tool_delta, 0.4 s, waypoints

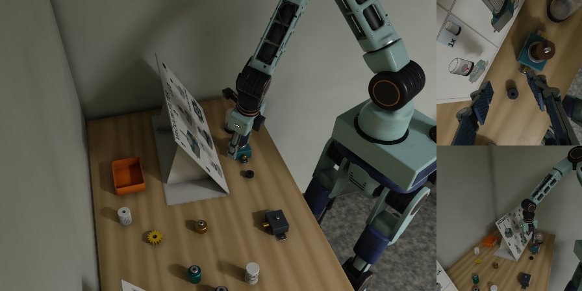R 68 885 903, -9 98 20, 55 -11 83, 60. Camera 1001, 0 70 71, 100 -1 0

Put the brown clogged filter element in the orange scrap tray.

R530552496497521536500
